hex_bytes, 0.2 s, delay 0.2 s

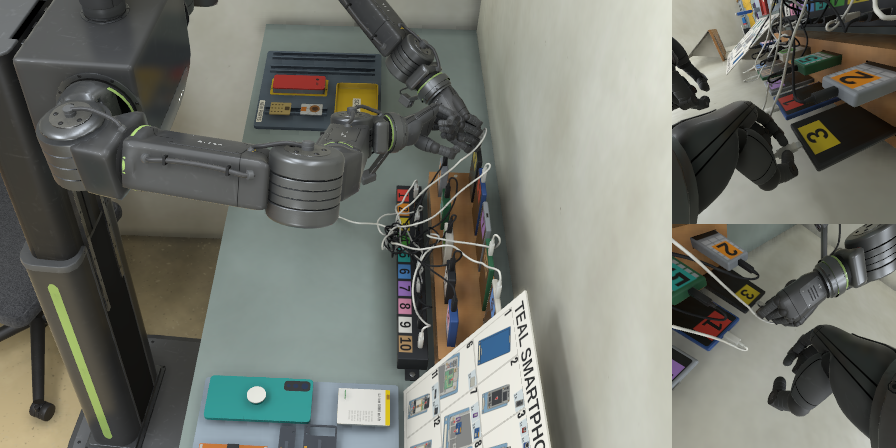R 217 853 1036, 93 22 -29, 29 2 96, 9, tips 14 24 90, 15 55 91, 5 36 63, -8 34 56, -18 33 50. L 271 933 1142, 85 52 -8, 12 -3 99, 2, tips 14 -28 91, 16 -47 92, 5 -37 54, -9 -36 48, -19 -35 43. Base. Camera 1109, 0 71 71, 100 0 0

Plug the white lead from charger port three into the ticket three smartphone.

800800800800800800E52800800800800800800800800800800800800800800800806800805800800800FFF800800800800800800800800800800800800800800800800800800
